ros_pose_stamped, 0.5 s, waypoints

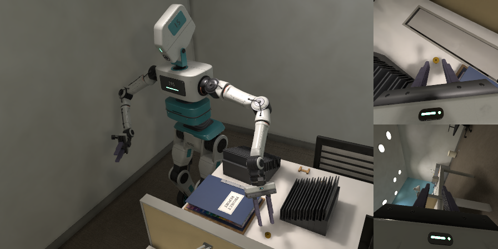R 523 -155 849, 80 60 0, 4 -5 -100, 40. L 401 772 810, 32 42 -85, 78 -62 -1, 42. Base. Camera 1268 1259 1891, -60 -63 -50, -68 73 -11
right_pose: {position: {x: 0.5232, y: -0.1554, z: 0.8489}, orientation: {x: -0.643, y: 0.297, z: -0.337, w: 0.621}}
right_gripper: {position: 0.0397}
left_pose: {position: {x: 0.4009, y: 0.7716, z: 0.8104}, orientation: {x: -0.867, y: -0.417, z: -0.246, w: 0.122}}
left_gripper: {position: 0.0418}
base: {forward: 0.0000, left: 0.0000, turn_left: 0.000}

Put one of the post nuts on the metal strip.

right_pose: {position: {x: 0.5231, y: -0.1556, z: 0.8489}, orientation: {x: -0.643, y: 0.297, z: -0.337, w: 0.621}}
left_pose: {position: {x: 0.4161, y: 0.7898, z: 0.7709}, orientation: {x: -0.861, y: -0.425, z: -0.251, w: 0.123}}
base: {forward: -0.0002, left: 0.0000, turn_left: 0.000}
